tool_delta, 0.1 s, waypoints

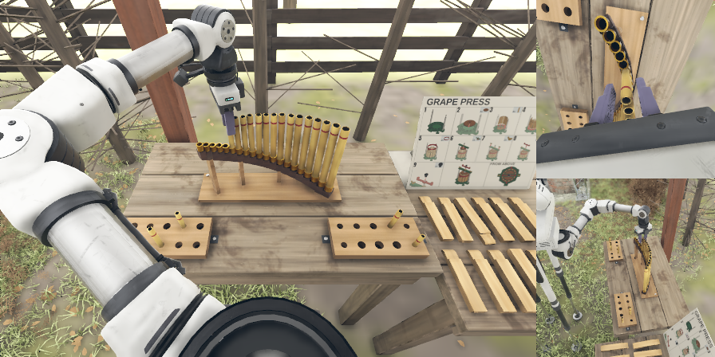R -100 387 518, 0 100 1, -35 0 94, 32. Base. Head 0 49. Camera 630, 0 75 66, 100 0 0

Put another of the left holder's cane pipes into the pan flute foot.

R504499499500500501500 B500500500 E496500
